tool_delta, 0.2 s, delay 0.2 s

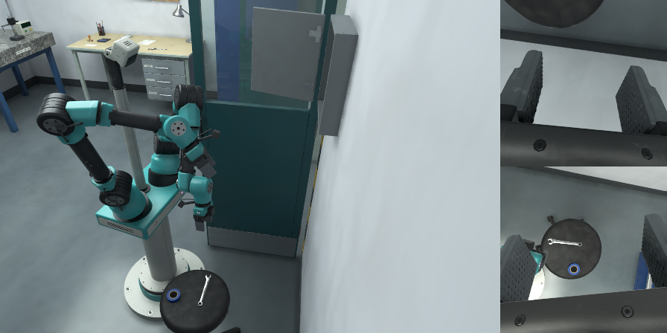R -130 701 950, 59 79 -17, 12 -30 -95, 94. L -184 1073 1035, 1 98 -21, 32 20 93, 66. Camera 1956, 1 59 81, 100 -2 0

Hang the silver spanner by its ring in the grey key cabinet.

R500500500 L500475524514503493500
